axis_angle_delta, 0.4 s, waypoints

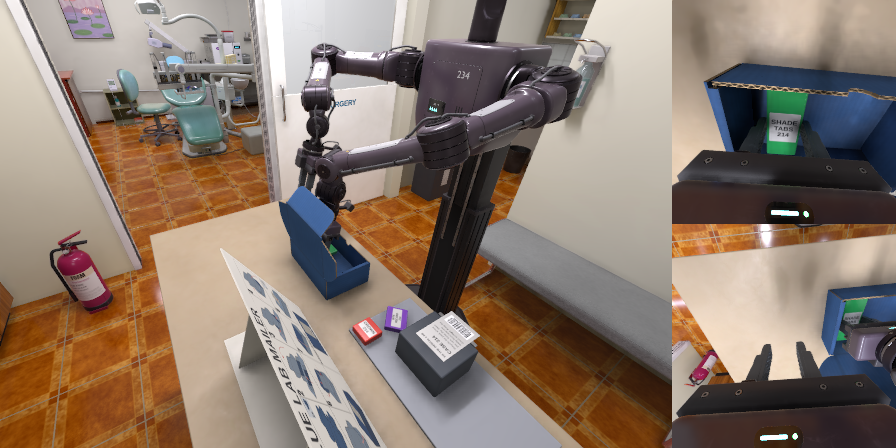R 487 -219 161, 26 0 -96, 0 100 0, 35. L 529 -52 31, 20 0 -98, 0 100 0, 48. Base. Camera 880 582 635, -45 -69 -57, -85 53 2

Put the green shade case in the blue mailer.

right position: 0.0 0.0 0.0
left position: 0.0 0.0 -1.4; rotation: 0.42 -0.10 -0.90 0.1; gripper: 6.3
base: 0.0 0.0 0.0
